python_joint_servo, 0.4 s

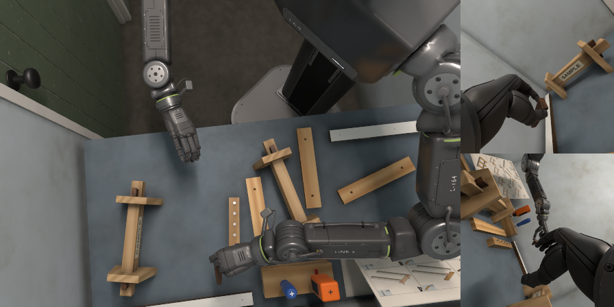R joints 21 51 -55 105 137 -20 -119, 451 -80 151, 50 50 -71, 1 81 58, 58, tips 13 4 105, 18 75 106, 4 75 105, -11 75 102, -23 75 92. L joints 36 50 -59 101 14 -27 39, 585 169 173, 46 -10 -88, -75 48 -45, 8, tips 13 -25 104, 14 -54 105, 5 -37 53, -8 -36 47, -18 -35 43. Torso joints 842. Base. Camera 474 100 1062, -10 -10 -99, -70 71 0
right.servo_j([0.372, 0.898, -0.965, 1.829, 2.400, -0.343, -2.080])
right.gripper.move(0.058)
right.move_thumb(0.013, 0.004, 0.105)
right.move_index(0.018, 0.075, 0.106)
right.move_middle(0.004, 0.075, 0.105)
right.move_ring(-0.011, 0.075, 0.102)
right.move_little(-0.023, 0.075, 0.092)
left.servo_j([0.632, 0.865, -1.022, 1.771, 0.236, -0.475, 0.677])
left.gripper.move(0.008)
left.move_thumb(0.013, -0.025, 0.104)
left.move_index(0.014, -0.054, 0.105)
left.move_middle(0.005, -0.037, 0.053)
left.move_ring(-0.008, -0.036, 0.047)
left.move_little(-0.018, -0.035, 0.043)
torso.move(0.842)
base.move(0.000, 0.000, 0.000)

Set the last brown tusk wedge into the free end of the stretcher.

right.servo_j([0.373, 0.898, -0.966, 1.829, 2.399, -0.342, -2.079])
right.move_little(-0.023, 0.077, 0.091)
left.servo_j([0.256, 0.936, -0.647, 1.982, 0.050, -0.463, 1.017])
left.gripper.move(0.000)
left.move_thumb(0.017, -0.054, 0.091)
left.move_index(0.018, -0.025, 0.091)
left.move_ring(-0.008, -0.036, 0.046)
left.move_little(-0.018, -0.035, 0.044)
